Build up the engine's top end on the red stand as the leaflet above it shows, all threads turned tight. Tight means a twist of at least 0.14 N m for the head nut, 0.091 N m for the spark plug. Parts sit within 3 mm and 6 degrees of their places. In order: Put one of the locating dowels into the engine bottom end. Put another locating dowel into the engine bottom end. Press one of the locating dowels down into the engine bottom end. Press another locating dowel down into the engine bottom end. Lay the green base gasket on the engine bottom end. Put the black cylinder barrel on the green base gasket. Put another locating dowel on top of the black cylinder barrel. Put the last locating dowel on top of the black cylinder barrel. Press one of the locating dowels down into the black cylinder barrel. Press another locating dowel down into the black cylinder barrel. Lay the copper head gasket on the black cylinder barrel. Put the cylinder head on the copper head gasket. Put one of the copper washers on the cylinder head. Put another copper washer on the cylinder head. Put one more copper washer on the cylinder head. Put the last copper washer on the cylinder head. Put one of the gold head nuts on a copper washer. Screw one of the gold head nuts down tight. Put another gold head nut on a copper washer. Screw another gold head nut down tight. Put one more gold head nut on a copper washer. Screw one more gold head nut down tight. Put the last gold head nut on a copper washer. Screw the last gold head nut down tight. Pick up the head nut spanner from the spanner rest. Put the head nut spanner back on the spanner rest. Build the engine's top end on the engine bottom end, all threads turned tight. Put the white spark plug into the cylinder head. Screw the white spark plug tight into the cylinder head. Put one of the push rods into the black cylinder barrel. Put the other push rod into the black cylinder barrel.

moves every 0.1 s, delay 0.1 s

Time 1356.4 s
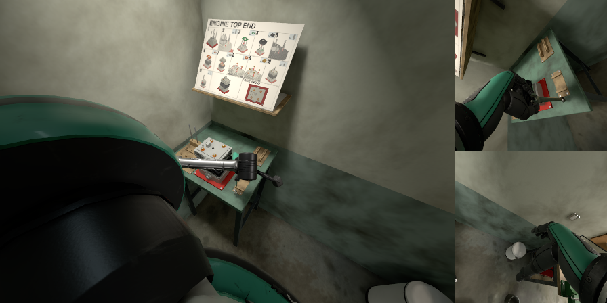C545 R644536224501600500568499573096t515488623i521606624m504606625r487607622l472604602e603553158 L509626342470595510468500405014t515474624i515436625m506455563r490457556l478458551e430579319 E543545

Lt500483495
L500499500
hold
hold
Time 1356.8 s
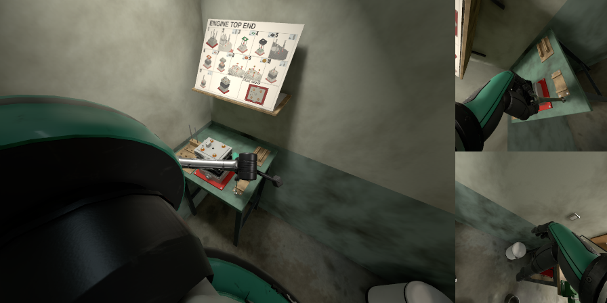C545 R644536224501600500568499573096t515488623i521606624m504606625r487607622l472604602e603553158 L509626342470595510468500405014t514474624i515436625m506455563r490457556l478458551e430579319 E543545

L499501500
L499503500
L498506500
L499507500
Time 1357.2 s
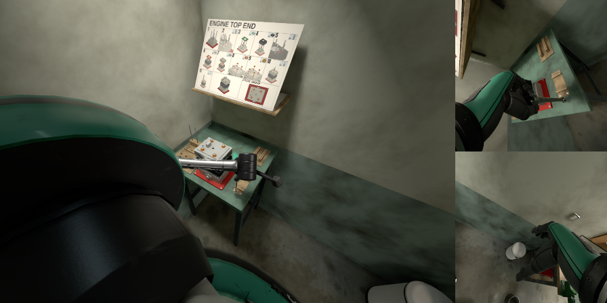C545 R644536224501600500568499573096t515488623i521606624m504606625r487607622l472604602e603553158 L509627342470595510468500405014t514474624i515436625m506455563r490457556l478458551e430579319 E543545

L501507500500499500500
L505505499
L508503498499498499500
L511502497499498498500
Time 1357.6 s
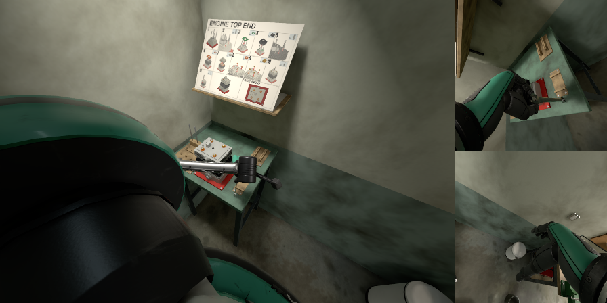C545 R644536224501600500568499573096t515488623i521606624m504606625r487607622l472604602e603553158 L510629342470595509469500405014t514474624i515436625m506455563r490457556l478458551e431580318 E543545

L513502497499496498500
L514502497500495499500
L515503498500494499500
L515504498500494498500t504483495
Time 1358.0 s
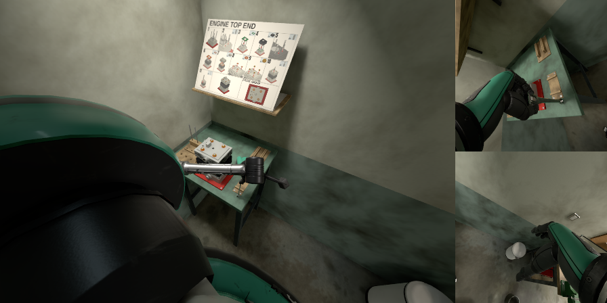C545 R644536224501600500568499573096t515488623i521606624m504606625r487607622l472604602e603553158 L515630341472596507474499403014t513474624i515436625m506455563r490457556l478458551e436584317 E543545

L513504499499495498500
L510504500499496499500
L505503500
L501502500500499500500
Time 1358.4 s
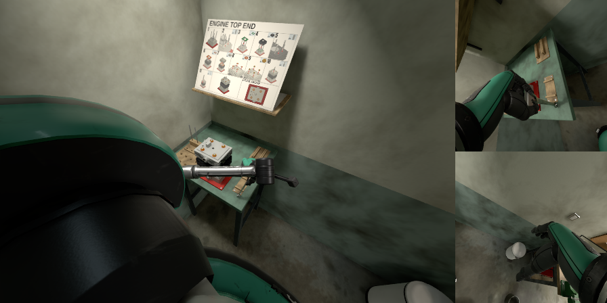C545 R644536224501600500568499573096t515488623i521606624m504606625r487607622l472604602e603553158 L520631340473596504481499402014t514474624i515436625m506455563r490457556l478458551e443588316 E543545

hold
hold
hold
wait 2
L501502501
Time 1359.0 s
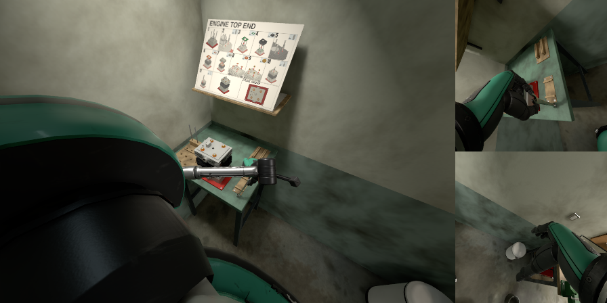C545 R644536224501600500568499573096t515488623i521606624m504606625r487607622l472604602e603553158 L521631340474596504482499402014t515474624i515436625m506455563r490457556l478458551e444589316 E543545

L503502501500499499500
L508503502500496498500
L513504504500493498500e516504499
L518507506500490497500
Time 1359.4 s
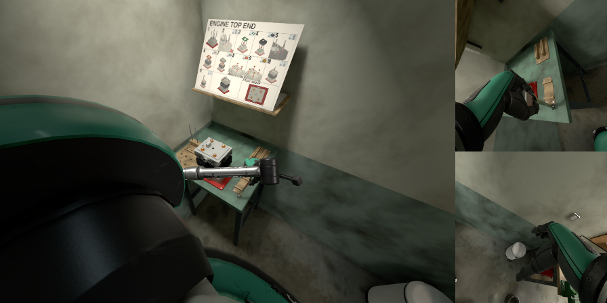C545 R644536224501600500568499573096t515488623i521606624m504606625r487607622l472604602e603553158 L524632340475597503486499401014t515474624i515436625m506455563r490457556l478458551e446590315 E543545

L520510508500487497500
L519513510500484496500
L517513512500483496500
L514513515501483496500
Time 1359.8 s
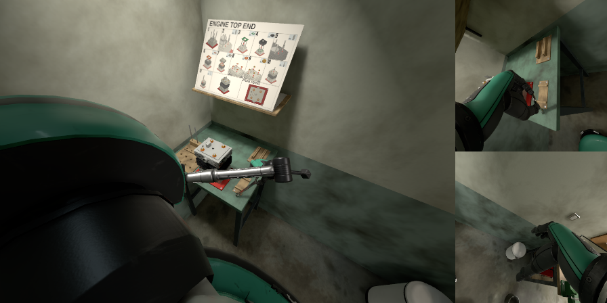C545 R644537224501600500568499573096t515488623i521606624m504606625r487607622l472604602e603553158 L531637344479598498505499400014t516474624i515436625m506455563r490457556l478458551e456593313 E543545

L511513517501483497500t500485496i502514496
L507515518501483497500t500487497i502513497
L504516520501482496500t501485497i503514496
L501517521502482496500t502484496i503517495
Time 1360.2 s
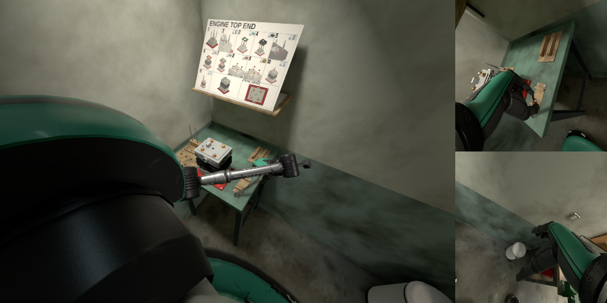C545 R644537224501600500568499573096t515488623i521606624m504606625r487607622l472604602e603553158 L536643350484599495529499404014t515474624i515435626m506455563r490457556l478458551e466594311 E543545

L499517522502483496500
L496517523502483497500
L493517522502484497500
L491517521503485497500
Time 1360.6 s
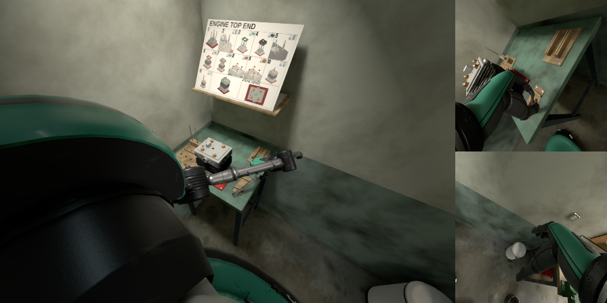C545 R644537224501600500568499573096t515488623i521606624m504606625r487607622l472604602e603553158 L535650360490599493552500415014t515474624i516435626m506455563r490457556l478458551e473594310 E543545

L490517520503486497500
L490517518502487497500
L491516515502489497500
L492514512503491498500
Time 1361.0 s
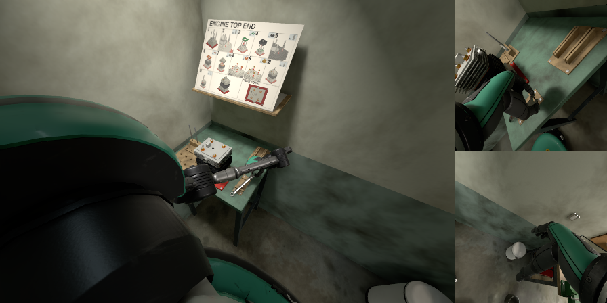C545 R644537224501600500568499573096t515488623i521606624m504606625r487607622l472604602e603553158 L532657367495600495568500426014t515474624i516435626m506455563r490457556l478458551e478593310 E543545

L493513510502493499500
L495510507501495499500t500489497i501511496
L497507505501497499500t500493499i500507498
L498503503501498499500i501507498
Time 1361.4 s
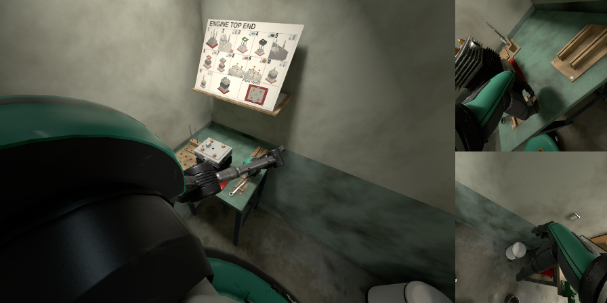C545 R644537224501600500568499573096t515488623i521606624m504606625r487607622l472604602e603553158 L529662371497600497574500433014t515474624i515435625m506455563r490457556l478458551e480592310 E543545

L499501501m500500501
Ll500500501
hold
hold
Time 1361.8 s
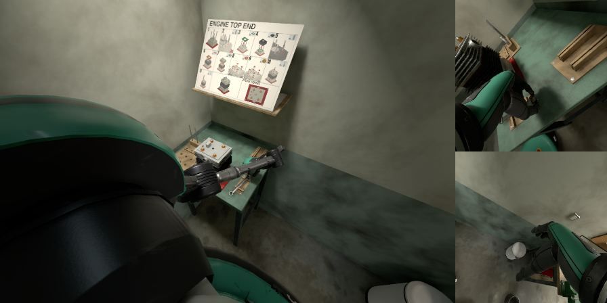C545 R644537224501600500568499573096t515488623i521606624m504606625r487607622l472604602e603553158 L529663372498600498575500434014t515475624i515435625m506455563r490457556l478458551e481592310 E543545

hold
hold
L500501500
L500503501
L500505501
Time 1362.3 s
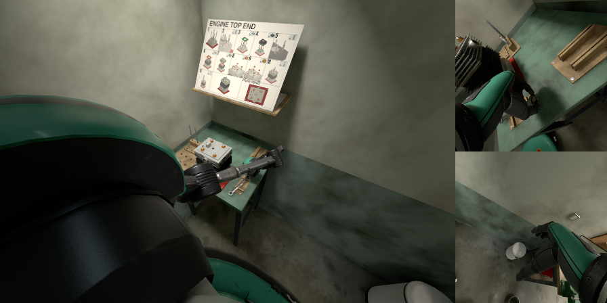C545 R644537224501600500568499573096t515488623i521606624m504606625r487607622l472604602e603553158 L529663372498600497575500434014t515475624i515435625m506455563r490457556l478458552e481592310 E543545

L500507501
L500507500
L500505500
L500503500
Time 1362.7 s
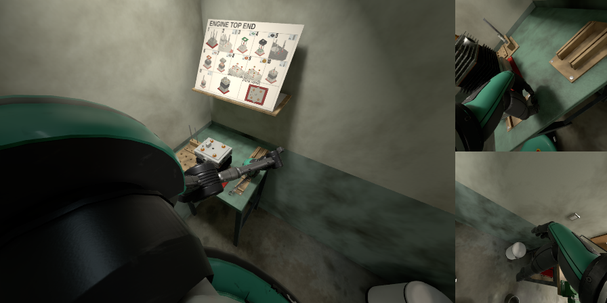C545 R644537224501600500568499573096t515488623i521606624m504606625r487607622l472604602e603553158 L529666372498600497575500434014t515475624i515435625m506455563r490457556l478458552e482591310 E543545

L500502501
hold
hold
hold
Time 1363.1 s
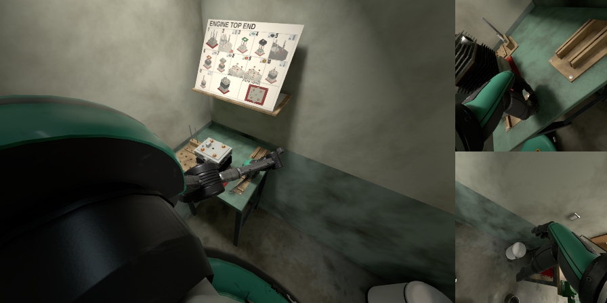C545 R644537224501600500568499573096t515488623i521606624m504606625r487607622l472604602e603553158 L529667372498600497575500434014t515475624i515435625m506455563r490457556l478458552e483591310 E543545

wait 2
Lt500496499i500503499
Lt499500500i500501500
Lt500501500i500499500
Lt500502500i500498500
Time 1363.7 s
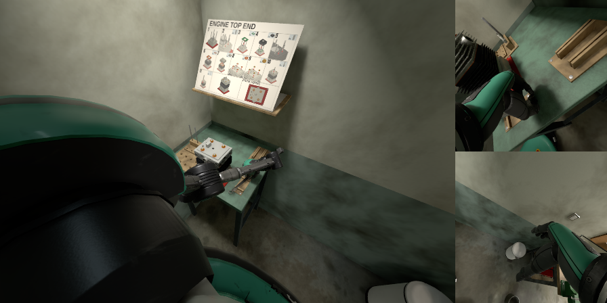C545 R644537224501600500568499573096t515488623i521606624m504606625r487607622l472604602e603553158 L529667372498600498575500434016t514476625i515434625m506455563r490457556l478458552e483591310 E543545

Lt500502500i500498500
Lt500503500i500497500
Lt500505500i500493500m500501504r500502503l501502502
Lt501503500m500501507r500503504l500501503
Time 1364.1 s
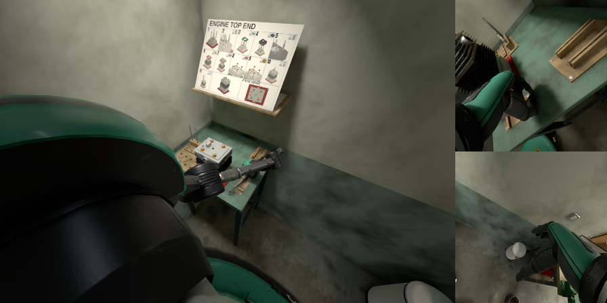C545 R644537224501600500568499573096t515488623i521606624m504606625r487607622l472604602e603553158 L529667372498600498575500434020t514478625i515431625m506455564r490457556l478458552e483591310 E543545

Lm500501507r500502506l501502505
Lm500500506l500501503
L500498500m500500504l500500503
L500496500r500500502l500500502
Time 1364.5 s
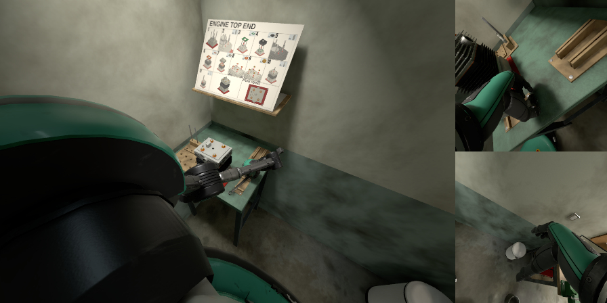C545 R644537224501600500568499573096t515488623i521606624m504606625r487607622l472604602e603553158 L529667372498600498575500434025t515481624i515426625m506456572r490460562l478460556e483591310 E543545

L499492499r500500502
L498488498500501500500r500500502l501500501e488502503
L494484493501502500500r500500502l501500501
L487483486501503501500
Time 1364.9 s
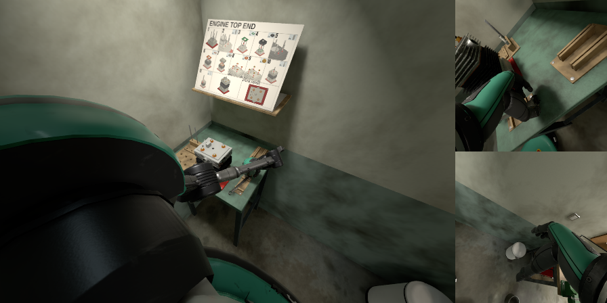C545 R644537224501600500568499573096t515488623i521606624m504606625r487607622l472604602e603553158 L528663372498600498575500433025t515481625i515426625m506456574r490460565l479460558e480592310 E543545

L482484480501504501500
L479485477502505501500
L480487478502504501500
L485490483501503501500
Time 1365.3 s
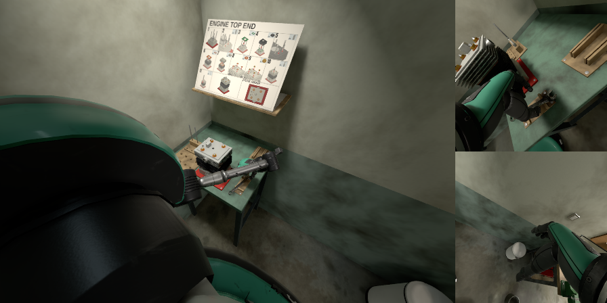C545 R644536224501600500568499573096t515488623i521606624m504606625r487607622l472604602e603553158 L521656364497600501570503429025t515481625i515426625m506456574r490460566l479460559e467596308 E543545

L491495490500502500500
L497498496500501500500
hold
hold
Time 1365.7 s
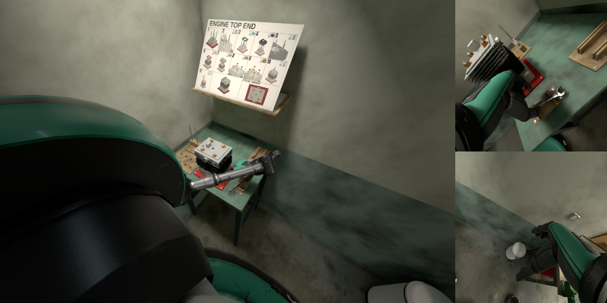C545 R644536224501600500568499573096t515488623i521606624m504606625r487607622l472604602e603553158 L518654360497600502569503427025t515481625i515426625m506456574r490460566l479460559e459598307 E543545

hold
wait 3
Lt500501500i500498500m500500501
Lt500507501i501491502m499499512
Lt500518501i504481501m498490532
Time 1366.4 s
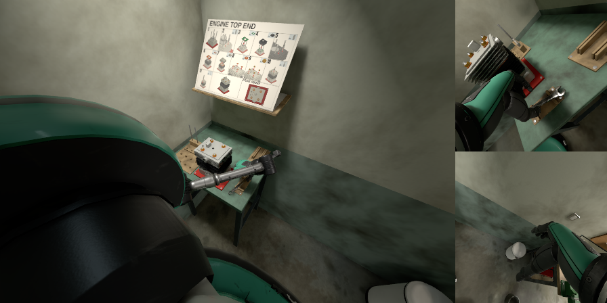C545 R644536224501600500568499573096t515488623i521606624m504606625r487607622l472604602e603553158 L518654360497600502569503428026t515481625i515424626m506456575r490460566l479460559e460597307 E543545

Lt500526499i504478499m499461546
Lt500523498i506481498m501442536
Li505487498m502455516
Lm502474502
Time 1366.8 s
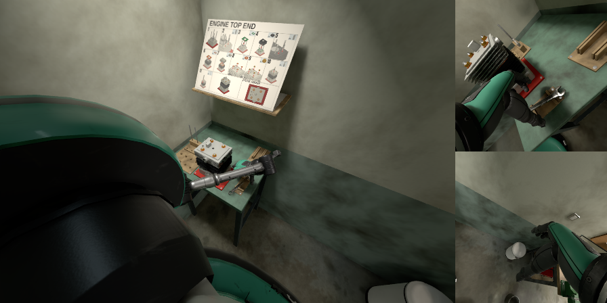C545 R644536224501600500568499573096t515488623i521606624m504606625r487607622l472604602e603553158 L518654360497600502569503428091t515509624i521398625m505410626r490460566l479460559e460597307 E543545

hold
Lt500501500
hold
L499502500t500490501i500506500m500505499
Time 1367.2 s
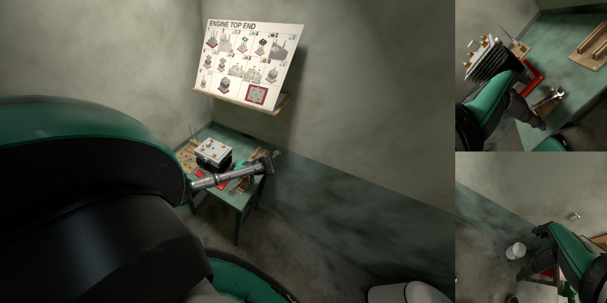C545 R644536224501600500568499573096t515488623i521606624m504606625r487607622l472604602e603553158 L518654360497600502569503428096t515512623i523396625m506394626r490460566l479460559e460597307 E543545

L499504500t500487502i500511501m500511500
L499508500500499500500t500486501i500512500m500512500
L499511500500498500500i501511500m500512500
L499512499t500496500i500511500m500512500
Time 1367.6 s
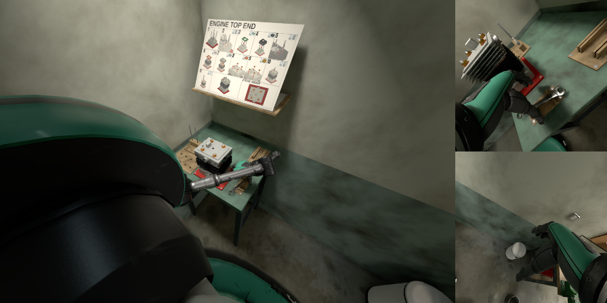C545 R644536224501600500568499573096t515488623i521606624m504606625r487607622l472604602e603553158 L518657360496600502569504428077t515499625i523408626m506406625r490460566l479460559e460598306 E543545

L499510499500499500500i500512500m500512500
L499506500t500499498i500511500m500512500
Lt500492499i500512500m500512500
L500500500t500489500i500505500m500505500
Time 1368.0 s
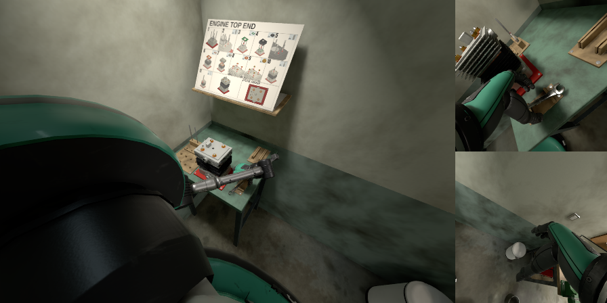C545 R644536224501600500568499573096t515488623i521606624m504606625r487607622l472604602e603553158 L517660360496600501570504429057t515495625i524423626m506422625r490460566l479460559e461598305 E543545

Lt500488500i500505500m500505500
Lt500489500m500504500
Lt500498499i500504499m500503499
Lt501490498i499507498m500507498r500500498l500500499
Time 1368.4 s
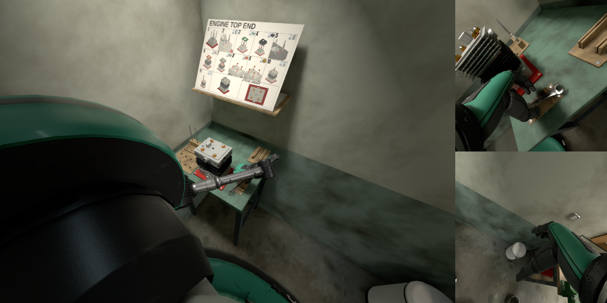C545 R644536224501600500568499573096t515488623i521606624m504606625r487607622l472604602e603553158 L517660360496600501570504429036t515481624i524430626m506429625r490460566l479460559e461598305 E543545

Lt500497500i500499500m500501500r499500500l500501501
Lt500494500i500501500m500502500l500501500
Lt499502501i501496501m500497501r500500501l500500501
L500501500t499501501
L500504500
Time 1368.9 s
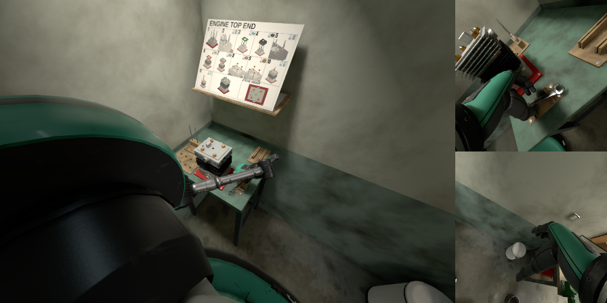C545 R644536224501600500568499573096t515488623i521606624m504606625r487607622l472604602e603553158 L517660360496600501570504429029t515475624i523432625m506432625r490460566l479461559e461598305 E543545

L500506500
L500507500
L500508500
L500509500
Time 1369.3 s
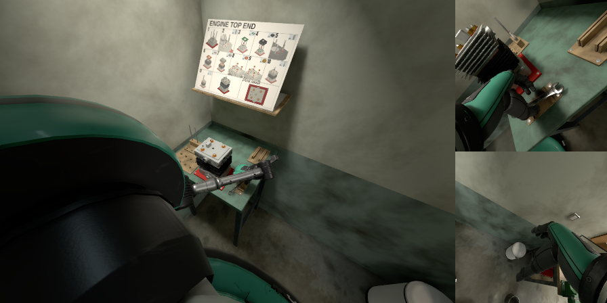C545 R644536224501600500568499573096t515488623i521606624m504606625r487607622l472604602e603553158 L517662360496600501570504429032t515477625i524430625m506430625r490460566l479461560e462598305 E543545

L501509499501499499500
L501507499
L500505500500500500500e500499502
hold
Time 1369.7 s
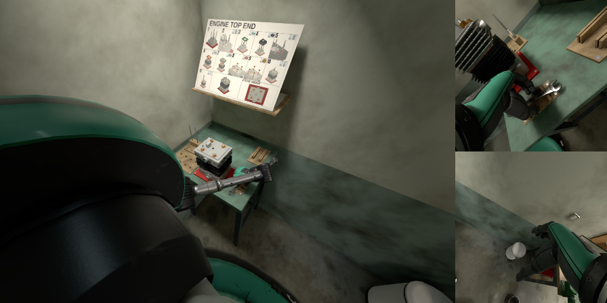C545 R644536224501600500568499573096t515488623i521606624m504606625r487607622l472604602e603553158 L518666360497600502571504430032t515477625i524430625m506430625r490460566l479461560e463599304 E543545

hold
hold
Lt500493500i500505500m500505500
hold
Lt500493500i500505500m500505500
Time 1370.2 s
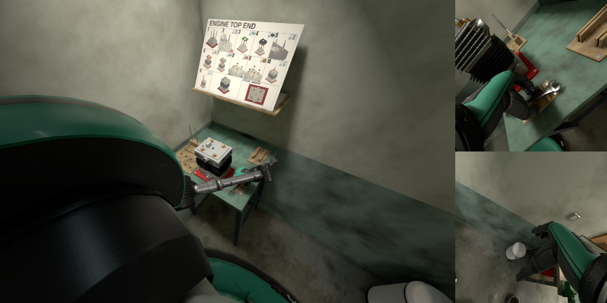C545 R644536224501600500568499573096t515488623i521606624m504606625r487607622l472604602e603553158 L518666360497600502571504429029t515475625i524431625m506431625r490460566l479461560e463598305 E543545

Lt500494500i500505500m500505500
Lt500494500i500505500m500505500
Lt500494500i500506500m500505500
Lt500494500i500506500m500505500
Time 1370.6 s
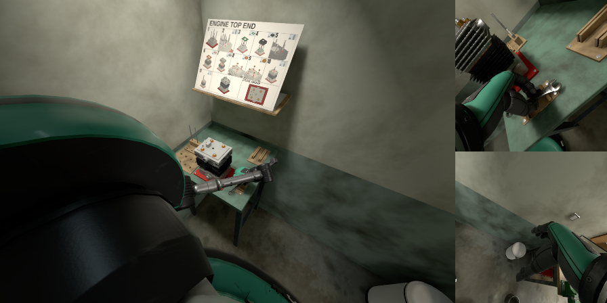C545 R644536224501600500568499573096t515488623i521606624m504606625r487607622l472604602e603553158 L518666360497600502571504429014t515467625i524438626m506438625r490460566l479461560e463598305 E543545

Lt500497499i499501500m500501500
Lt501487495i498505498m500505497r500500499l500500499
Lt503476490i498510496m499509495r500500497l501500497
Lt504471487i498514494m499513493
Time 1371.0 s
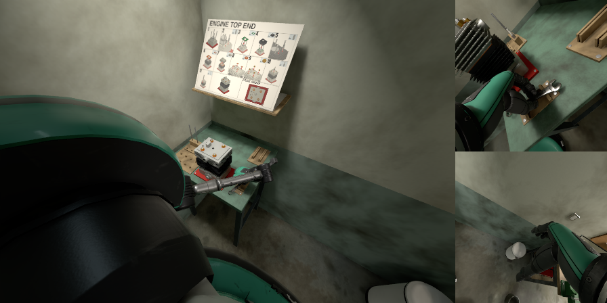C545 R644536224501600500568499573096t515488623i521606624m504606625r487607622l472604602e603553158 L518666360497600502571504429010t515465625i524440626m507440626r490460566l479461560e463598305 E543545

Lr500500497l501499497
Li497515495m499514494r500500497
L500498499i497514495r500500497l500500498
L500496500t503473488r500500497l500500498
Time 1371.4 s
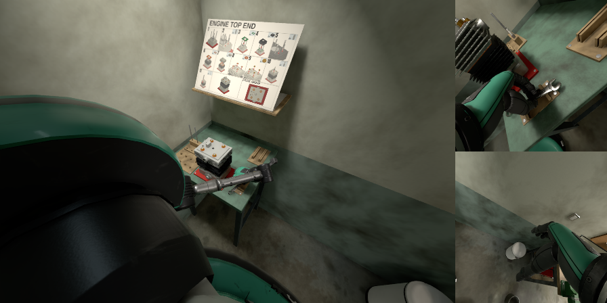C545 R644536224501600500568499573096t515488623i521606624m504606625r487607622l472604602e603553158 L518666360497600502571504429008t515463624i524440625m506440625r490460562l479460556e463598305 E543545

L500494500
L500491500i498515494r500499497l500499498
L500487500
L500484500
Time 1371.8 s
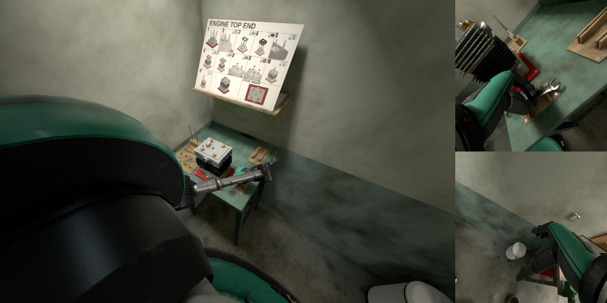C545 R644536224501600500568499573096t515488623i521606624m504606625r487607622l472604602e603553158 L518664360497600502571504429008t515463624i523440626m506440625r490460559l479460553e462598305 E543545

L500481500r499499499l500499498
L499482500
L500486500
L500492500r500498499
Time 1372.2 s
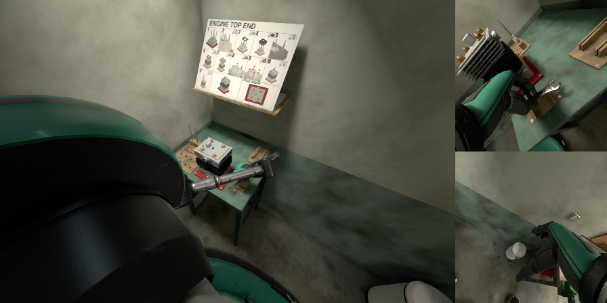C545 R644536224501600500568499573096t515488623i521606624m504606625r487607622l472604602e603553158 L518657360497600502571504429008t515463624i524440626m506440625r490459557l478458551e460598306 E543545

hold
L500498500
L500499500
hold
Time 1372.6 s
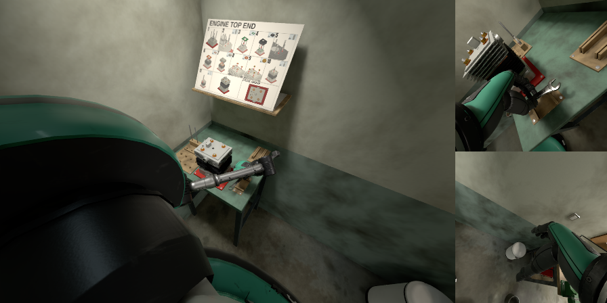C545 R644536224501600500568499573096t515488623i521606624m504606625r487607622l472604602e603553158 L518655360497600502571504430008t515463624i524440626m506440625r490457556l478458551e460598306 E543545

hold
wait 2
L502492501500503500500
L504483503499506500500
L507471505499511499500
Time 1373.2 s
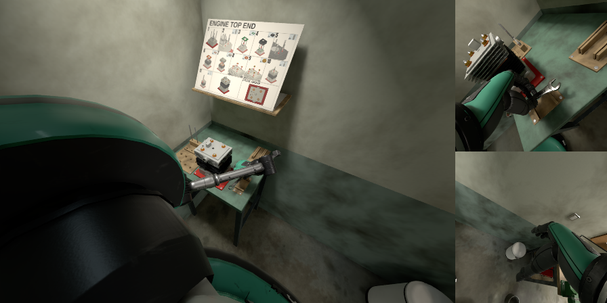C545 R644536224501600500568499573096t515488623i521606624m504606625r487607622l472604602e603553158 L518653360497600502569504428008t515463624i524440626m506440625r490457556l478458551e460598306 E543545

L509464507499515499500e489490514
L509462507498518499500e488488516
L508463507498519500500e489488515
L508467506498518500500e489489513
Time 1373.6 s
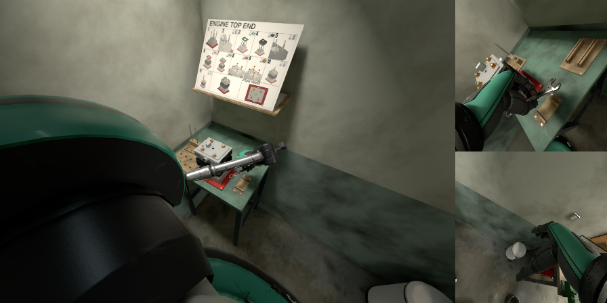C545 R644536224501600500568499573096t515488623i521606624m504606625r487607622l472604602e603553158 L522639363498600500552501414008t515463624i524440626m506440625r490457556l478458551e456594311 E543545

L507471505499518500500
L505475504499517499500
L503478504498517499500
L502482504498517500500
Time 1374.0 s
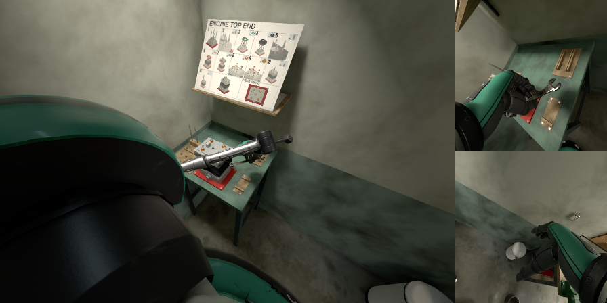C545 R644537224501600500568499573096t515488623i521606624m504606625r487607622l472604602e603553158 L524628365499600498529499404008t515463624i524440626m506440625r490457556l478458551e451590316 E543545

L502484503499517500500
L501486502499517500500t502473488m500514493
L500488502499518500500
L499489503499518499500
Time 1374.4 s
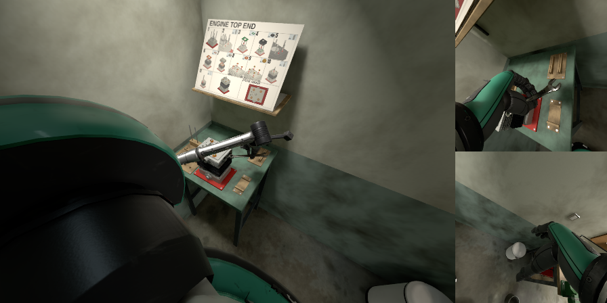C545 R644536224501600500568499573096t515488623i521606624m504606625r487607622l472604602e603553158 L525622366498600497505497400008t514463624i524441625m507440625r490457556l478458551e446586319 E543545

L498490503499518499500
L497492503499518499500
L496492504499519500500
L495493505500519500500
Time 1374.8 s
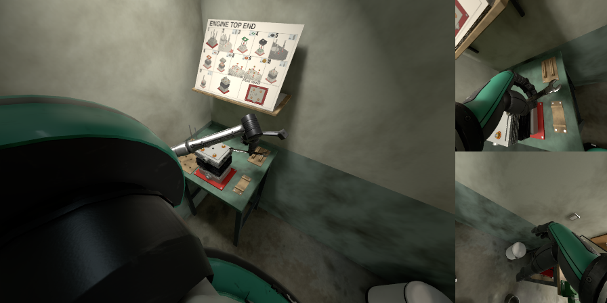C545 R644536224501600500568499573096t515488623i521606624m504606625r487607622l472604602e603553158 L524618367497600496478495402008t514463624i524441625m508440625r490457556l478458551e439582321 E543545

L494494506500518499500
L493496505500517499500e480483503
L492496506500517499500
L491497506500517499500
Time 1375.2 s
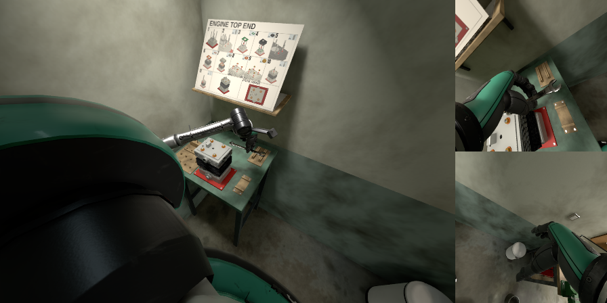C545 R644537224501600500568499573096t515488623i521606624m504606625r487607622l472604602e603553158 L522616369497600497454496411008t514463624i524441625m508440625r490457556l478458551e432576322 E543545

L491498507500517499500
L490498508500518499500t504473489
L489499509500518499500
L488500509501518499500
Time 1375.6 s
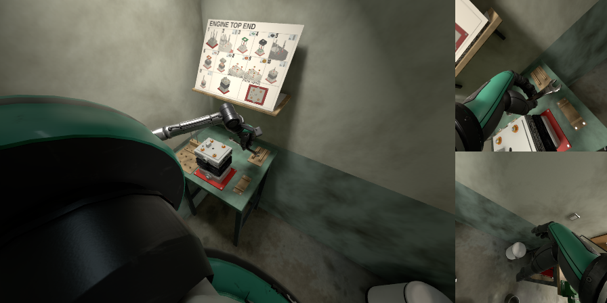C545 R644537224501600500568499573096t515488623i521606624m504606625r487607622l472604602e603553158 L518616372497600497433496426008t514464624i524441625m508440625r490457556l478458551e425569323 E543545

L488500509501518498500
L488500510501518498500
L487500511500518499500
L487500512500517499500
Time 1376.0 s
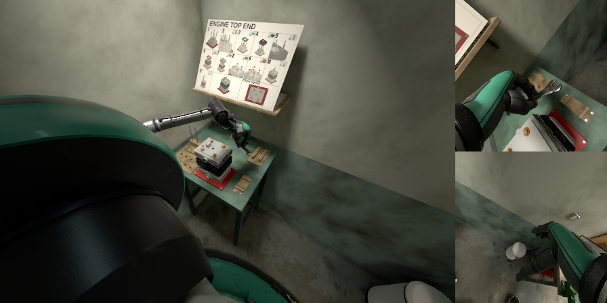C545 R644537224501600500568499573096t515488623i521606624m504606625r487607622l472604602e603553158 L513616376499600498416498445008t514464625i524441625m508440625r490457556l478458551e420563323 E543545

L487500514501517498500t505472488i498513495
L488501514501517498500
L488500515501518499500
L488499516501518499500
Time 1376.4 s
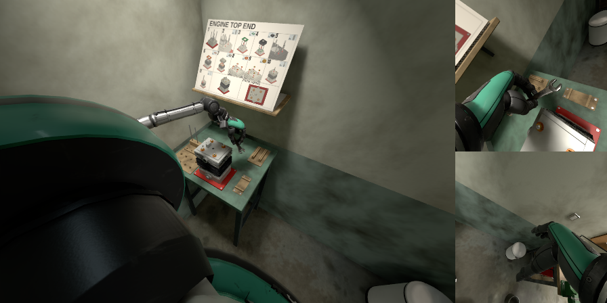C545 R644537224501600500568499573096t515488623i521606624m504606625r487607622l472604602e603553158 L508617381501600499406501467008t515464625i524441625m508440625r490457556l478458551e419561324 E543545

L488499518501518499500
L487499520501518499500
L487499522501518499500
L487499523501518499500
